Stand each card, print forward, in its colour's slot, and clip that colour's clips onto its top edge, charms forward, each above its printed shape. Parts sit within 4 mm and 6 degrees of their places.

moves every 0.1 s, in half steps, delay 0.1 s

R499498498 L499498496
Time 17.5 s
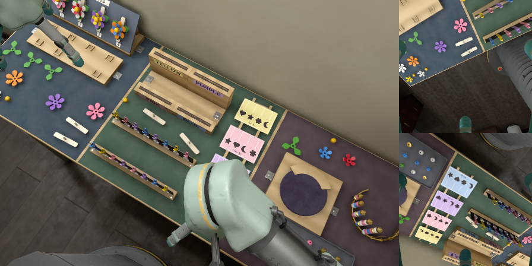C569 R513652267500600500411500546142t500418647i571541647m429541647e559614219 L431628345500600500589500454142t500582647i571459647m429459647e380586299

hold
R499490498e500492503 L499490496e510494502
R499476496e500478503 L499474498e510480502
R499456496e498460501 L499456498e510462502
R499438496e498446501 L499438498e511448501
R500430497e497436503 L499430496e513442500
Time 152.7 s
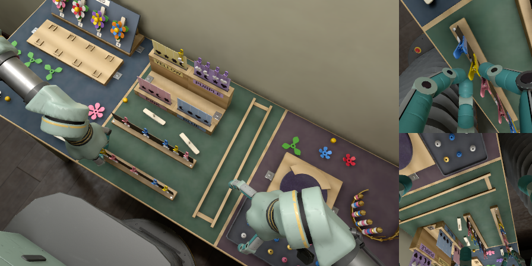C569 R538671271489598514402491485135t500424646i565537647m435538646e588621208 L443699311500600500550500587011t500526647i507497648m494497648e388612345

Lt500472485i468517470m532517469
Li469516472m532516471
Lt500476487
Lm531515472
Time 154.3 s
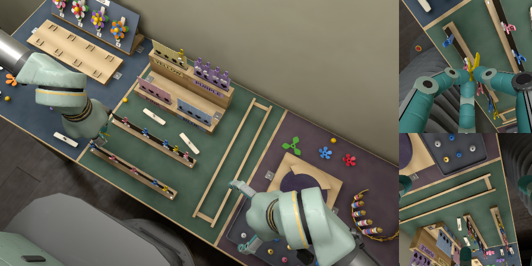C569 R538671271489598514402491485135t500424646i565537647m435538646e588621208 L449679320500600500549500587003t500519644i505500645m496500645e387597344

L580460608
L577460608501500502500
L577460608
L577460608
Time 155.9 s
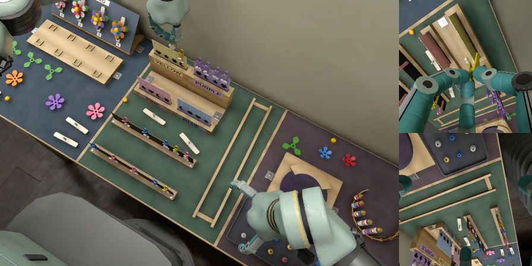C569 R539671271489598514402491485135t500424646i565537647m435538646e588621208 L490663378499600500550501587003t500519644i505500645m496500645e430595341

hold
hold
L495502497503502500500
L492508493
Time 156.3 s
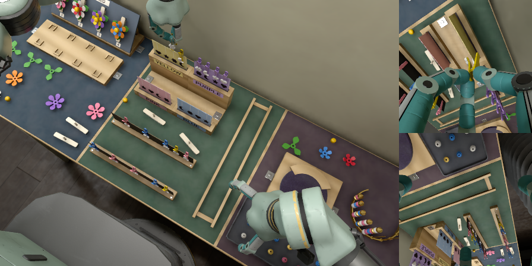C569 R539671271489598514402491485135t500424646i565537647m435538646e588621208 L490663378499600500549500587003t500519644i505500645m496500645e430595341

L492518493
L495528497500500500500
L496538498
L497542500
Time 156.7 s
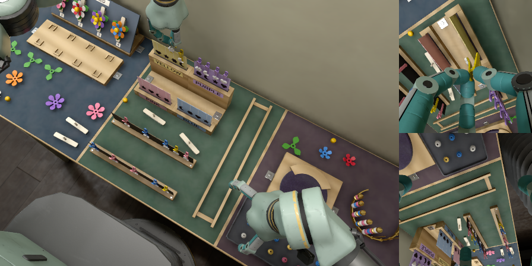C569 R538671271489598514402491485135t500424646i565537647m435538646e588621208 L489667378499600501550499587003t500519644i505500645m496500645e429596341

L499538498
L499530498
L497522497
L496514498
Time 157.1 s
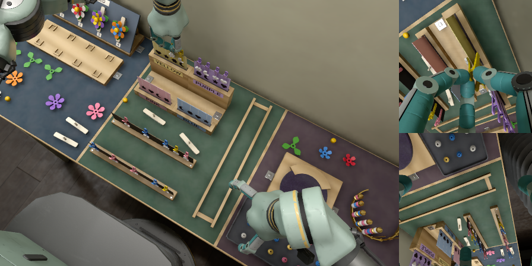C569 R539671271489598514402491485135t500424646i565537647m435538646e588621208 L489673378499600501550500587003t500519644i505500645m496500645e429600342

hold
L496502498
hold
hold
hold
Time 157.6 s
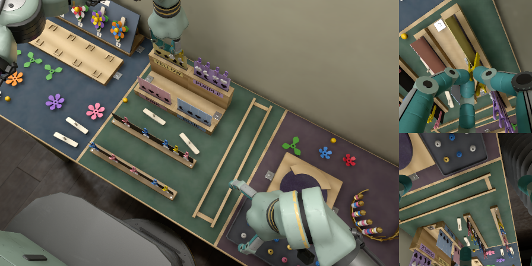C569 R539671271489598514402491485135t500424646i565537647m435538646e588621208 L489675378499600501550500587003t500519644i505500645m496500645e429601342

hold
L496498495
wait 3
L497496500t500483491i476511481m525512480
L498496501t500494498i491504495m509504495
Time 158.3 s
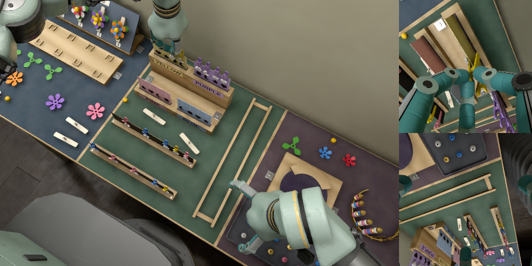C569 R539671271489598514402491485135t500424646i565537647m435538646e588621208 L489675377499600501550500587003t500519644i505500645m496500645e429601342

L497498500t500501500i501500500m499500500
Lt500501500i502500500m498500500
Lt500500499i502500499m498500499
L495498497t500501499i503499499m497500499
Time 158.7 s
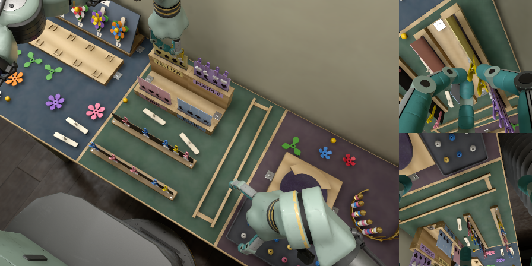C569 R539671271489598514402491485135t500424646i565537647m435538646e588621208 L489675378499600501550500587010t500524646i508498646m493498646e429601342

L496494498t500512500i518489500m481489499
L497488497t500519500i522485500m475484499
L497470490t500515501i517488501m481487500
L497458474t500504501i508494501m492494501
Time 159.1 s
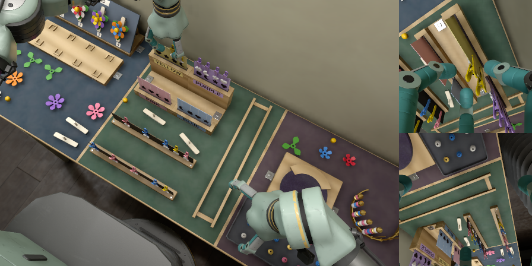C569 R539671271489598514402491485135t500424646i565537647m435538646e588621208 L489674378499600501550500587044t500537646i523488646m476487645e429601342

L494468438t500495501
L492492398t500493500
L490516367t500493500
L489526357t500496500
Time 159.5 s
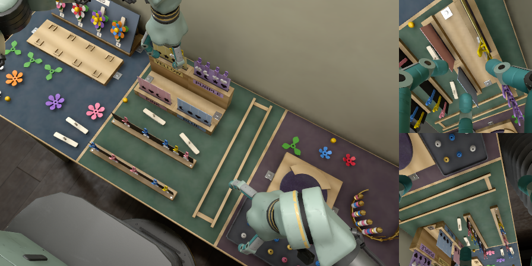C569 R539671271489598514402491485135t500424646i565537647m435538646e588621208 L489670370499600501550499587050t500536647i528485647m472484646e425596342

L490528354
L490530354e498504501
L491530353497500500500e507504499
L491530353e519508498
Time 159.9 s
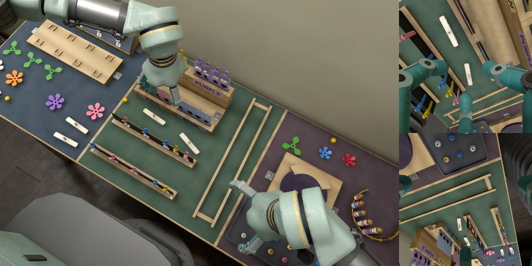C569 R539671271489598514402491485135t500424646i565537647m435538646e588621208 L488675347499600502550499587048t500532647i528485647m472484646e421596343

L491528353e529518497
L490528354e537524495
L490528354499500498500e548528492
L490530354e561532486
